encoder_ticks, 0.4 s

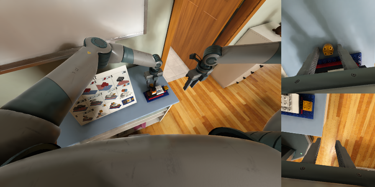R joints 99 64 -123 124 79 -67 44, 463 -362 148, 0 0 -100, 29 -96 0, 45. L joints 80 -9 -119 66 91 -61 91, 584 -139 19, 0 0 -100, 24 -97 0, 56. Torso joints 773. Base. Head -5 61. Camera 122 -9 721, 49 -4 -87, -9 -100 0
3177,2780,648,3460,2946,1281,2547,45,2959,1944,696,2795,3089,1352,3085,56,773,0,0,2048,1992,2738

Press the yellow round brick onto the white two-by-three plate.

3177,2780,648,3460,2946,1281,2547,45,2958,1944,696,2794,3090,1352,3084,1,773,0,0,2048,1993,2737
